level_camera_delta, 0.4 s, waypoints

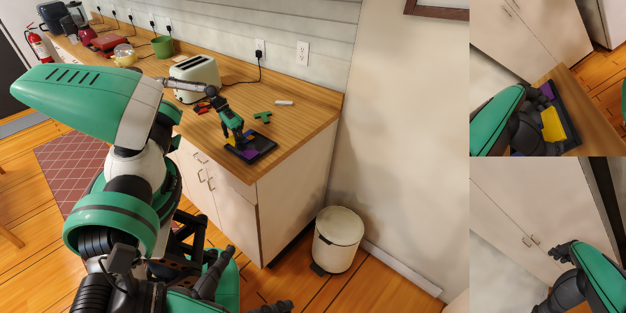R -15 407 176, 66 36 66, 67 12 -73, 96, tips 15 -12 123, 21 106 124, 4 106 125, -13 107 122, -28 104 102. L -84 684 877, 1 100 0, -67 1 74, 54, tips 15 -9 124, 24 -79 125, 7 -79 125, -10 -43 56, -22 -42 51. Base. Camera 737, -8 66 75, 99 11 0

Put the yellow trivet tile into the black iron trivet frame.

R501500500t500500500 L498516499498501502486t501484498i499507499m500507499r500500500l501502501 B500500499
